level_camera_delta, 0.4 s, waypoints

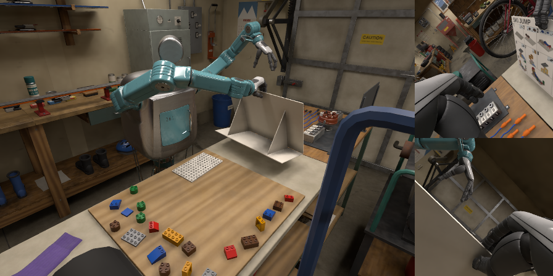R 253 320 1083, 48 74 48, 52 -68 52, 0, tips 15 41 123, 21 53 125, 7 52 125. L 316 250 1385, 0 100 0, -73 0 68, 96, tips 15 12 123, 21 -106 124, 4 -106 125. Base. Camera 657, 0 45 89, 100 -1 0

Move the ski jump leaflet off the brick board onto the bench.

R502555503501499500500t500530484i499484492m498481488 L500500499500500500500 B500500499
